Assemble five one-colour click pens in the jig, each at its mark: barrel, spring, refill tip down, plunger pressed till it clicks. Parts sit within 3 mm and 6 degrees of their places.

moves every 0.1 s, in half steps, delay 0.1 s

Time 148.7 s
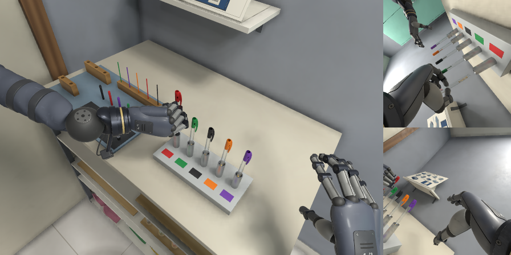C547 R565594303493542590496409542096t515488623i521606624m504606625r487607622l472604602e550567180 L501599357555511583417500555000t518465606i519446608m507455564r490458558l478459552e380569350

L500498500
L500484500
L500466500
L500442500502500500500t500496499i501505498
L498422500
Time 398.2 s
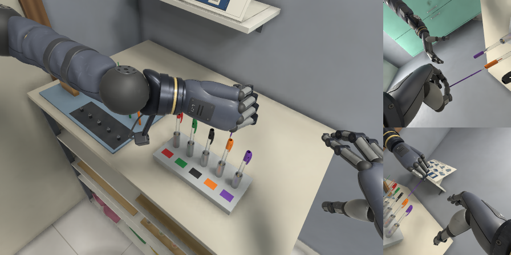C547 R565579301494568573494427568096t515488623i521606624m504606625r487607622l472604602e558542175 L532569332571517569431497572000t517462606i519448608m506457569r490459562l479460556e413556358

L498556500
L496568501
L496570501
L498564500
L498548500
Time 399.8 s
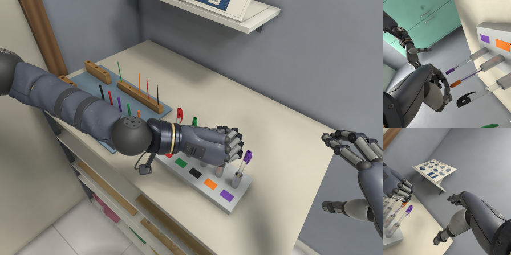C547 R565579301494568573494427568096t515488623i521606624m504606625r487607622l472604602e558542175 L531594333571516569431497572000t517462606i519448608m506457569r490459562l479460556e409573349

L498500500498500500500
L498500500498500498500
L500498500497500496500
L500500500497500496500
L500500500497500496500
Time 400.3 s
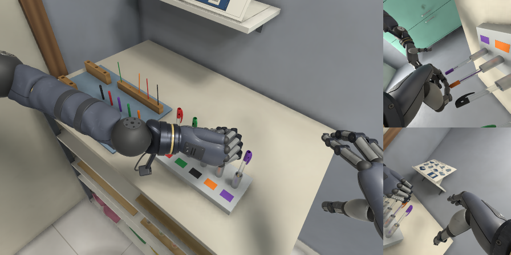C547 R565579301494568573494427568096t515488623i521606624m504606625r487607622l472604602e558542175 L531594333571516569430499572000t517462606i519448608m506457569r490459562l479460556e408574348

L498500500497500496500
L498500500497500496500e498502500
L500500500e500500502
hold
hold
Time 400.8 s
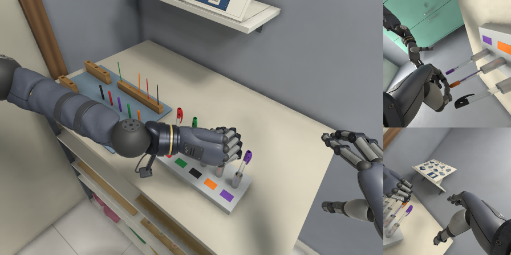C547 R565579301494568573494427568096t515488623i521606624m504606625r487607622l472604602e558542175 L531594333571516568431502572000t517462606i519448608m506457569r490459562l479460556e407575347

hold
L500498500
L500496500
L500494500
L498492500
L498490500
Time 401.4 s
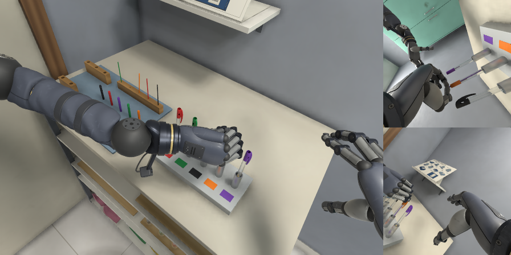C547 R565578301494568573494427568096t515488623i521606624m504606625r487607622l472604602e558542175 L531594333571516568431502572000t517462606i519448608m506457569r490459562l479460556e407575348

L500488500
L500486500500500502500
L500486500
hold
hold
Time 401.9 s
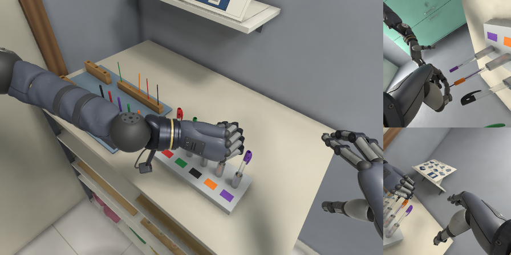C547 R565579301494568573494427568096t515488623i521606624m504606625r487607622l472604602e558542175 L531590333571516568430502572000t517462606i519448608m506457569r490459562l479460556e408572349

hold
L498484500
L500466500
L500442500
L500424500
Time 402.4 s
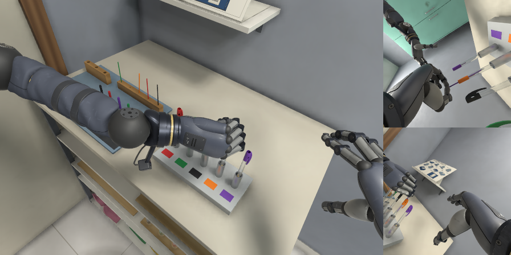C547 R565579301494568573494427568096t515488623i521606624m504606625r487607622l472604602e558542175 L531587333571516568430502572000t517462606i519448608m506457569r490459562l479460556e409570351

L502404500e519430534
L507402495e525424533
L529436476503500504500e552448513
L548480458503500508500
L547504461
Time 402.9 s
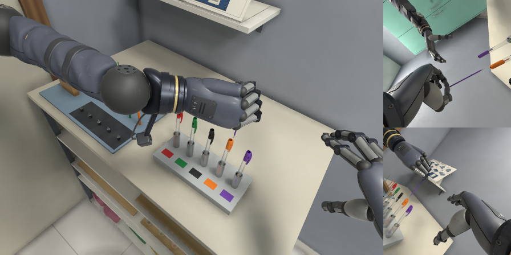C547 R565578301494568573494427568096t515488623i521606624m504606625r487607622l472604602e558542175 L534566331571516568431501572000t517462606i519448608m506457569r490459562l479460556e416555358

L531510475500500502500
L510508488
L500502498500500500500
hold
hold
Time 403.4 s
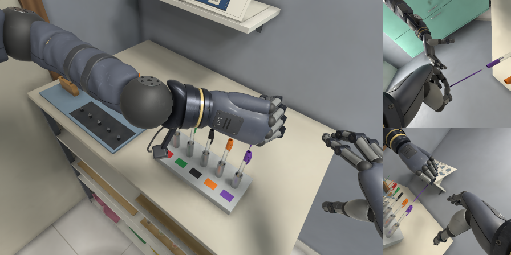C547 R565579301494568573494427568096t515488623i521606624m504606625r487607622l472604602e558542175 L541567325571518569431498572000t517462606i519448608m506457569r490459562l479460556e425555355

L500506500501500496500
L498512500501500494500
L496526501501500496500
L498536500
L498554500500500498500
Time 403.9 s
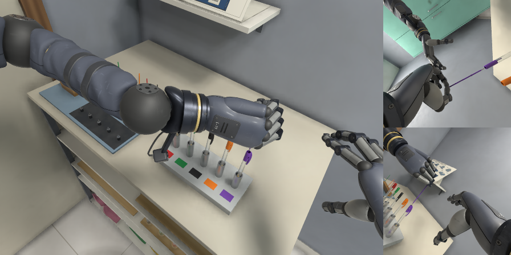C547 R565579301494568573494427568096t515488623i521606624m504606625r487607622l472604602e558542175 L541570325571515569430499572000t517462606i519448608m506457569r490459562l479460556e423559353

L500566500
L500570498e487542478
L500566498e489536479
L498552500
L498536500
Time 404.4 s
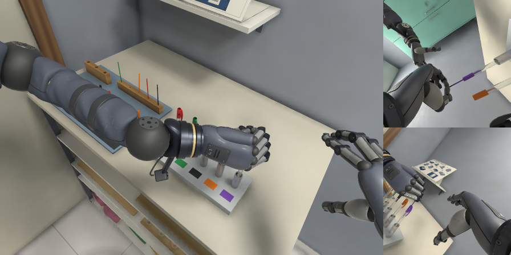C547 R565578301494568573494427568096t515488623i521606624m504606625r487607622l472604602e558542175 L541586325571514569430500572000t517462606i519448608m506457569r490459562l479460556e420570348

L498516500
hold
hold
hold
L500506502
L502512502
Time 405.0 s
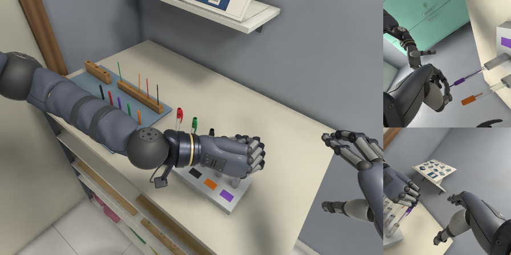C547 R565579301494568573494427568096t515488623i521606624m504606625r487607622l472604602e558542175 L540591325571514569430500572000t517462606i519448608m506457569r490459562l479460556e419573346

L502514500
L500512500
hold
hold
hold
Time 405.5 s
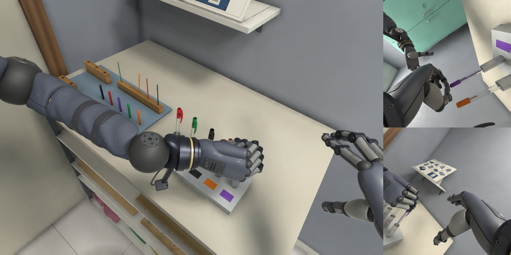C547 R565579301494568573494427568096t515488623i521606624m504606625r487607622l472604602e558542175 L540594325571514569430500572000t517462606i519448608m506457569r490459562l479460556e419575345

Lt500499500i500502499
Lt500499500i500501500
Lt500502500i500498500
Lt500503500i500497500
Lt500507500i499491500m500500502r500500501l500500501
Lt500504500i499492500r500500502l500500502
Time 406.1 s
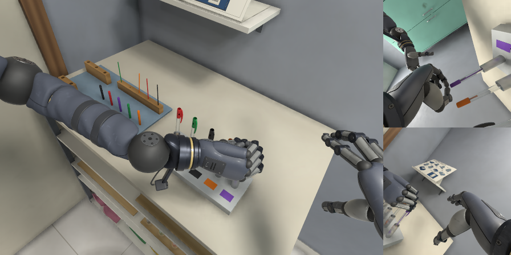C547 R565579301494568573494427568096t515488623i521606624m504606625r487607622l472604602e558542175 L540594325571515569430500572000t517463606i519447608m506457569r490459562l479460556e419575345

Li499494500m500501503
Lm500500502r500500502l500500502
Lm500500502r500500502
Lm500499502
Lt500501500r500501501
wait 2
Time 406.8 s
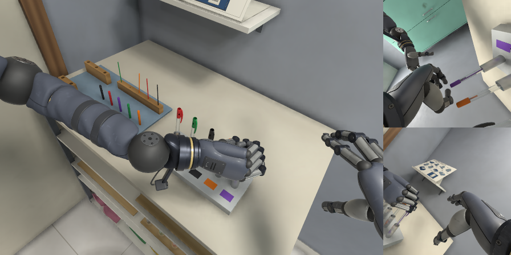C547 R565579301494568573494427568096t515488623i521606624m504606625r487607622l472604602e558542175 L540594325571515569430500572005t517468606i518438608m506456574r490460566l478460559e419575345

R498508500504500499500
R498520502510500501500
R500536502521500503500
R500546502527502502500
R500552502529502502500
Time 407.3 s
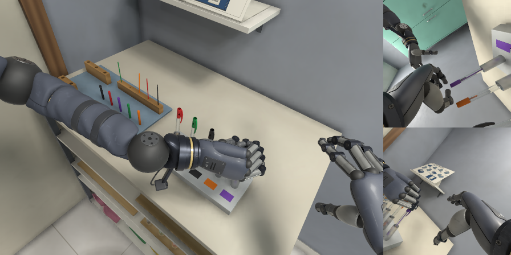C547 R565585302494558581495418558096t515488623i521606624m504606625r487607622l472604602e555553176 L540594325571515569430500572006t517468606i518438608m506456574r490460566l478460559e419575345

R501550504529502502500
R501540504523502503500
R498528502514500502500
R498512500508500501500
R498504500
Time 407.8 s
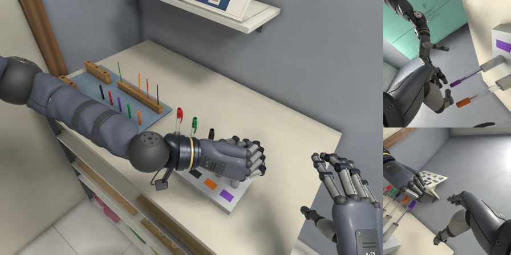C547 R565593303494543590497410543096t515488623i521606624m504606625r487607622l472604602e550566180 L540594325571515569430500572006t517468606i518438608m506456574r490460566l478460559e419575345

hold
hold
L496490501
L490480501500498500500t501502500i500498500
L476482503502490500500
L462492504504482497500t500501500
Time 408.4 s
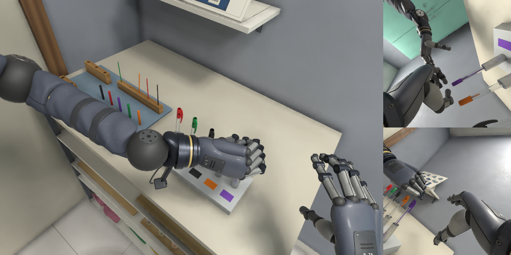C547 R565593303494542590497409542096t515488623i521606624m504606625r487607622l472604602e550567180 L540592325571515569430500572006t517468606i518438608m506456574r490460566l478460559e418574346

L452498503503478495500
L450498503503476495500
L460500504504480497500e484516490
L474500502502488500500
L488500502502494500500
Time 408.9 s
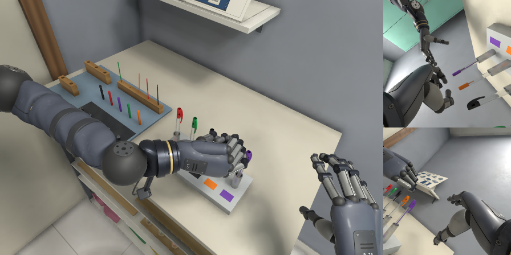C547 R565593303494542590497409542096t515488623i521606624m504606625r487607622l472604602e550567180 L528590327558511581418500558008t517469606i518436608m506456574r490460566l478460559e413579343

hold
hold
L500500498
hold
hold
L500512500
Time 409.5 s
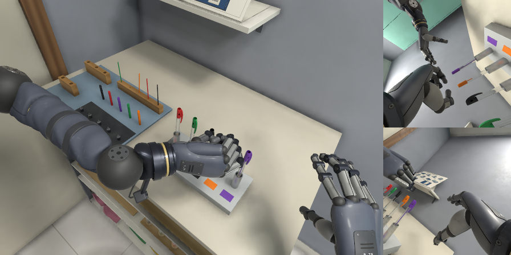C547 R565593303494542590497409542096t515488623i521606624m504606625r487607622l472604602e550567180 L526590327555510583417500556008t517469606i518436608m506456574r490460566l478460559e412580343

L500526500
L500546498
L500562500
L500570500
L500568500e495518481
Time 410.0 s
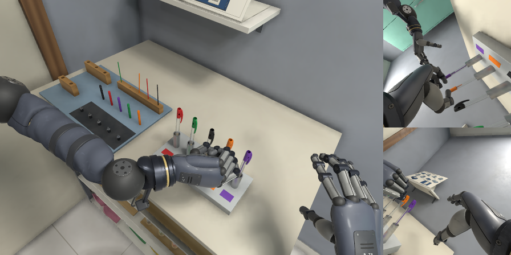C547 R565593303494542590497409542096t515488623i521606624m504606625r487607622l472604602e550567180 L526603327555510583417500556008t517469606i518436608m506456574r490460566l478460559e410585338

L500554498498500500500
L500536498
L500516500
hold
L498500500
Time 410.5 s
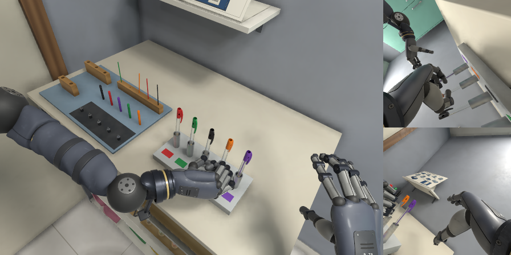C547 R565593303494542590497409542096t515488623i521606624m504606625r487607622l472604602e550567180 L526612326555511583417500556008t517469606i518436608m506456574r490460566l478460559e410587335

hold
L500500502
L505500507
L510498515
L514498524
L516500528
L516500524
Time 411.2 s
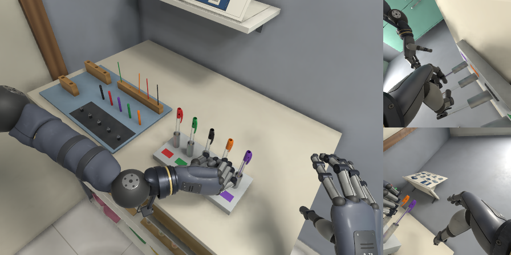C547 R565593303494542590497409542096t515488623i521606624m504606625r487607622l472604602e550567180 L529612330555511583417500556008t517469606i518436608m506456574r490460566l478460559e411586336

L513500518502500500500
L506500511
L501500504
hold
Lt500496500i500504500
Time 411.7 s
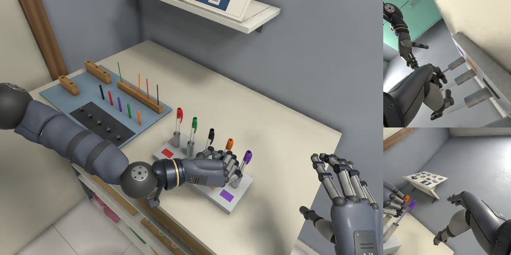C547 R565593303494542590497409542096t515488623i521606624m504606625r487607622l472604602e550567180 L531612334555510583417500556008t517469606i518436608m506456574r490460566l478460559e412585337

Lt500495500i500505500
Li500505500
Li501505500
Li501505500
Lt500502500i501505500
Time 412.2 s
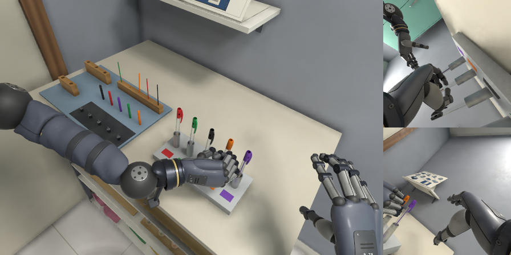C547 R565593303494542590497409542096t515488623i521606624m504606625r487607622l472604602e550567180 L531612334555510583417500556000t517465607i519443608m506456574r490460566l478460559e412585337

Lt500501499i500501499
Lt501498498i500502498m500500498r500499498l501500498
Lm500500497r500500497
Lt500496499i500503499m500500497r500500497l501499497
Lm500500497r500500497
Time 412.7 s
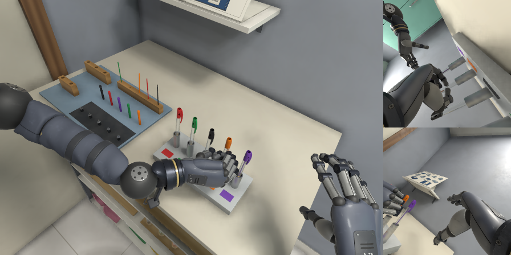C547 R565593303494542590497409542096t515488623i521606624m504606625r487607622l472604602e550567180 L531612334555510583417500556000t518465606i519445607m506456572r490460564l479460557e412585337

Li501504499m500500497r500500497l500500498
Li501504498m500500497r500500497l500500498
L500498500m500500497r500500497l500500498
L500486500t500497499i500503498m500500497r500499498l500499498
L500470500m500500497r500499498l500499498
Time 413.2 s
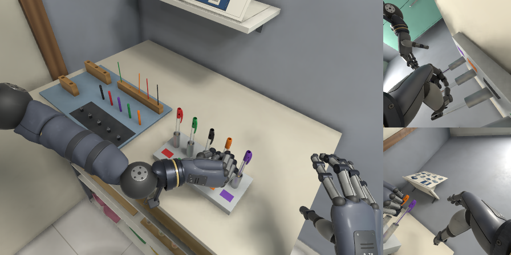C547 R565593303494542590497409542096t515488623i521606624m504606625r487607622l472604602e550567180 L531611333555510583417500556000t518463606i519446607m506456567r490460559l478460554e412585337

L500458502r500499499e503480522
L500452500
L500454500r500499499
L500462500
L500480500
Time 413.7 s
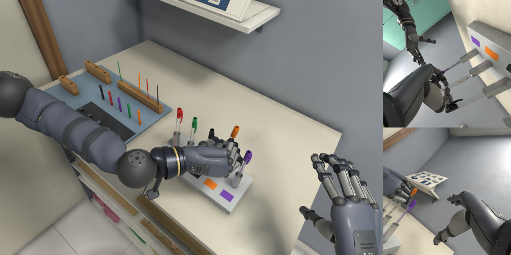C547 R565593303494542590497409542096t515488623i521606624m504606625r487607622l472604602e550567180 L531600334555510583417500556000t517463606i519447607m507456565r490458558l478459552e413581341

hold
hold
L500484500
L500464500
L500438500
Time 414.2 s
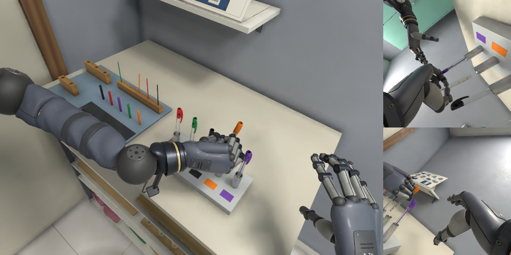C547 R565593303494542590497409542096t515488623i521606624m504606625r487607622l472604602e550567180 L531596334555510583417500556000t517463606i519447607m507456565r490458557l478459552e413580342

L498422502498500500500e509460531
L490410512
L481414521496496501500
L479440525488484500500
L481470525480474501500
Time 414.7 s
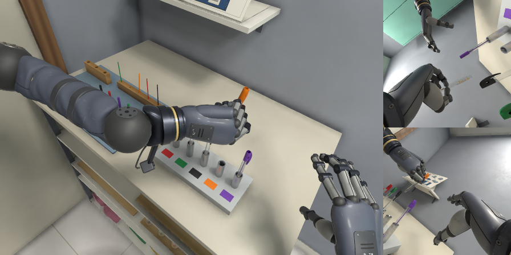C547 R565593303494542590497409542096t515488623i521606624m504606625r487607622l472604602e550567180 L528576337553512584416501554000t517463606i519447607m507456565r490458557l478459552e414570350

L479488525476470500500
L476492532476470500500
L471494539478470499500e504502497
L468494541478468501500e504500499
L468494541476468502500e504502499
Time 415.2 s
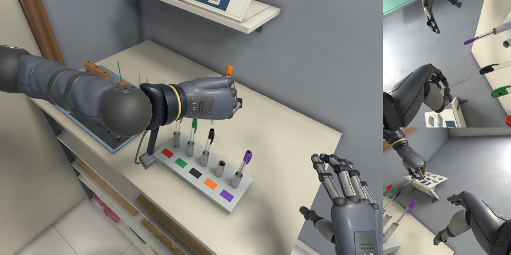C547 R565593303494542590497409542096t515488623i521606624m504606625r487607622l472604602e550567180 L521574346529531590404510528000t517463606i519447607m507456565r490458557l478459552e416571349

L470494541476470500500e504502497
L470494541478470499500e504500497
L468494541478468501500
L468496543476468502500
L468496543476470502500
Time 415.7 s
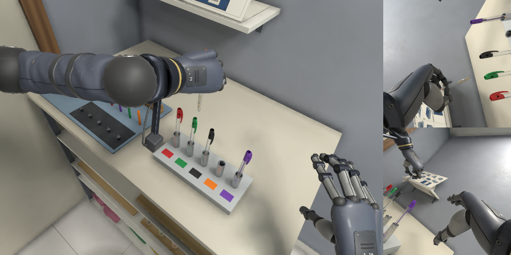C547 R565593303494542590497409542096t515488623i521606624m504606625r487607622l472604602e550567180 L511573357504551586401512497000t517463606i519447607m507456565r490458557l478459552e416571348

L468496545476470500500
L468494545478470499500
L466496545478470501500
L465498548476470502500
L463500550476468502500
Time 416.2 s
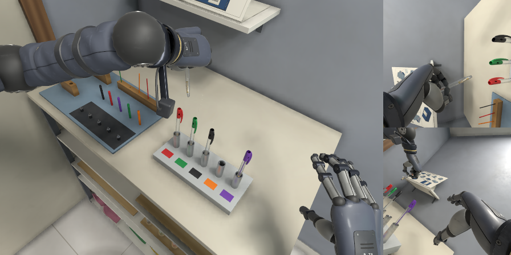C547 R565593303494542590497409542096t515488623i521606624m504606625r487607622l472604602e550567180 L502573368481569570406507468000t517463606i519447607m507456565r490458557l478459552e417571348

L463502550478468499500
L463504550481470495500e491494507
L461506550485470492500e483496509
L459508549490470487500
L461510548493470483500
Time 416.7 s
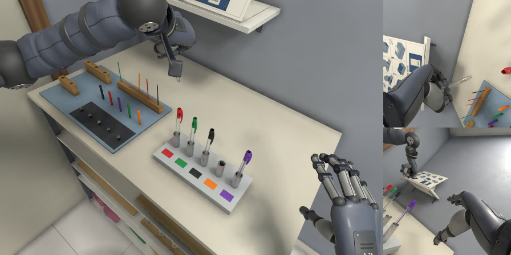C547 R565593303494542590497409542096t515488623i521606624m504606625r487607622l472604602e550567180 L491574381468581549419503441000t517463606i519447607m507456565r490458557l478459552e416569350

L459512549495470481500
L457512551495470479500
L455516551493470479500
L453516553493468481500
L455518553495470481500
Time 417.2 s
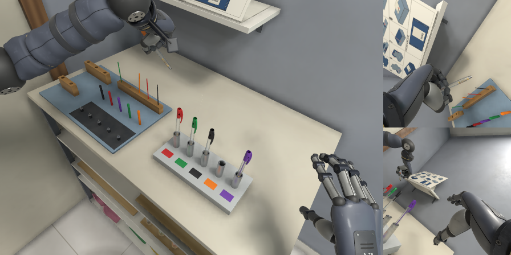C547 R565593303494542590497409542096t515488623i521606624m504606625r487607622l472604602e550567180 L480578394472590534440511421000t517463606i519447607m507456565r490458557l478459552e408573349

L455518553495470481500
L453518553495470481500
L453518553495470481500
L453518553493470481500
L453518553493470481500e482500501
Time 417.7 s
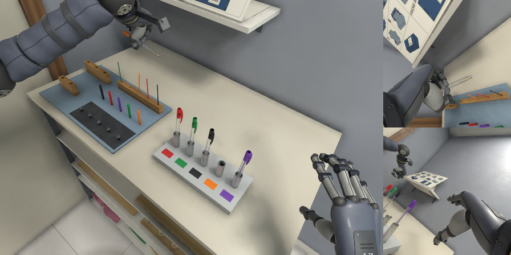C547 R565593303494542590497409542096t515488623i521606624m504606625r487607622l472604602e550567180 L468583408481596522467515407000t517463606i519447607m507456565r490458557l478459552e402575348

L455518551495470481500e482498503
L455518551495470481500
L453518551495470481500
L453518551495470481500
L453518551493470483500
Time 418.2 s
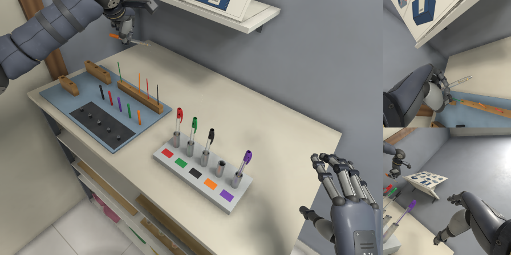C547 R565593303494542590497409542096t515488623i521606624m504606625r487607622l472604602e550567180 L456588422494599513497513401000t517463606i519447607m507456565r490458557l478459552e398576348

L455518551493470483500
L457518549495470481500
L460518542495470481500
L466516533495470481500
L474522528495474482500
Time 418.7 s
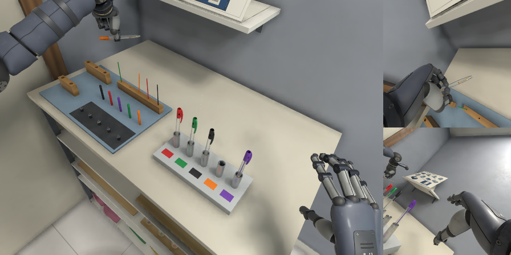C547 R565593303494542590497409542096t515488623i521606624m504606625r487607622l472604602e550567180 L445594434509599507526504404000t517463606i519447607m507456565r490458557l478459552e398575349

L474548530496482488500
L472574532
L481588521
L491588507
L500570498
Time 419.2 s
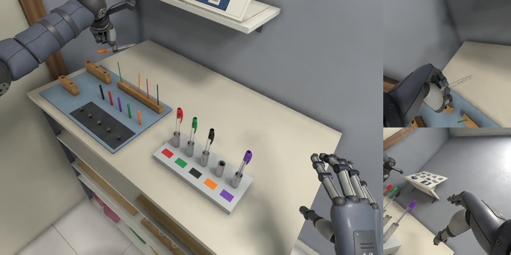C547 R565593303494542590497409542096t515488623i521606624m504606625r487607622l472604602e550567180 L440610441516599505537499407000t517463606i519447607m507456565r490458557l478459552e399576348

L500544498
L500520500
hold
hold
hold
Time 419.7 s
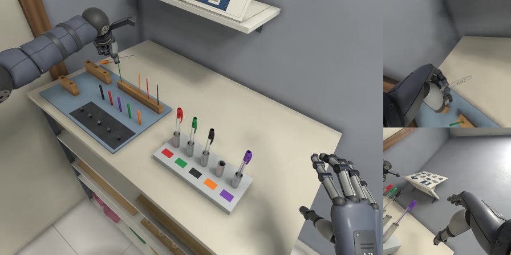C547 R565593303494542590497409542096t515488623i521606624m504606625r487607622l472604602e550567180 L440619441515599506537500407000t517463606i519447607m507456565r490458557l478459552e400578346

L500498498498490502500
L499496496497482505500
L501496494497480505500
L499498494495482507500
L500498498494490515500
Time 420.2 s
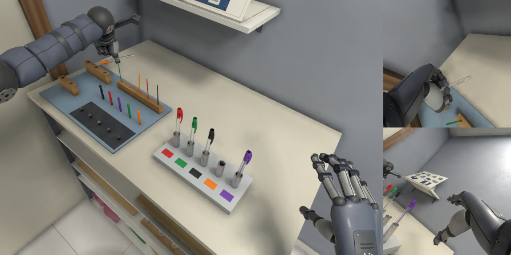C547 R565593303494542590497409542096t515488623i521606624m504606625r487607622l472604602e550567180 L439618440511599505549499413000t517463606i519447607m507456565r490458557l478459552e404577346

L502496500491496524500
L504494501488500528500
L504494501486500528500
L502492500488500528500
L500490500490500528500
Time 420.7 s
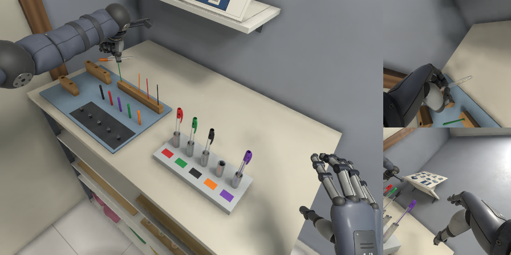C547 R565593303494542590497409542096t515488623i521606624m504606625r487607622l472604602e550567180 L439617440490599496550501414000t517463606i519447607m507456565r490458557l478459552e413570350

L500492500491500524500
L498492500493500519500
L500492498494500515500
L500492500494500513500
L500494500494500513500
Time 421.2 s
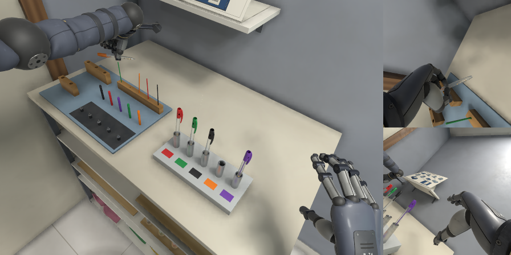C547 R565593303494542590497409542096t515488623i521606624m504606625r487607622l472604602e550567180 L438615439471595489550505413000t517463606i519447607m507456565r490458557l478459552e423560353

L498492500496500513500
L500494498497500508500e537452503
L497496496499500504500e535454501
L495496497499500504500e522466497
hold
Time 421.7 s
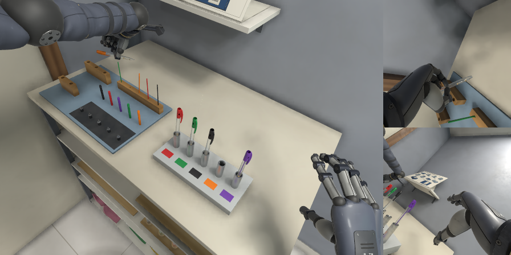C547 R565593303494542590497409542096t515488623i521606624m504606625r487607622l472604602e550567180 L437613439463592486549506413000t517463606i519447607m507456565r490458557l478459552e434545354

hold
L500500500
hold
hold
L504496499500502500500e474542502
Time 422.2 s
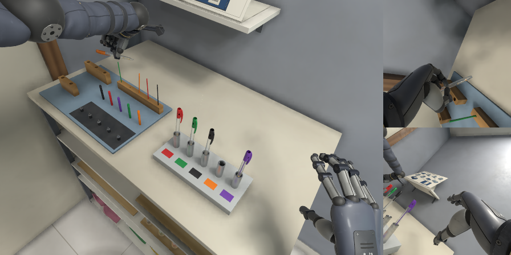C547 R565593303494542590497409542096t515488623i521606624m504606625r487607622l472604602e550567180 L437613439463592485549506413000t517463606i519447607m507456565r490458557l478459552e435545354

L507490495500506500500e447580500
L506488489500506500500
L504486487500506502500
L512476484500510502500
L523466476498516502500
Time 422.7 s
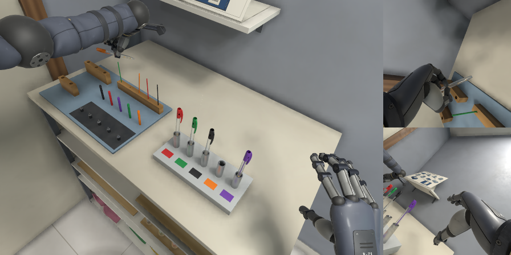C547 R565593303494542590497409542096t515488623i521606624m504606625r487607622l472604602e550567180 L439610437461591488545507411000t517463606i519447607m507456565r490458557l478459552e425558353

L526462472499516504500
L526462472501516504500
L523470474501516504500
L521478475498518502500
L521482475498518502500
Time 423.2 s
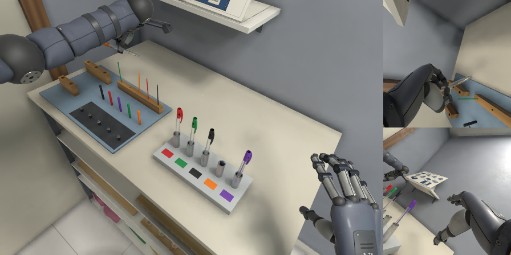C547 R565593303494542590497409542096t515488623i521606624m504606625r487607622l472604602e550567180 L445601430457590494530508405000t517463606i519447607m507456565r490458557l478459552e419567351

L523482474501518504500
L524482474501516504500
L524482474499516504500
L524482474499518504500
L524484472500518502500
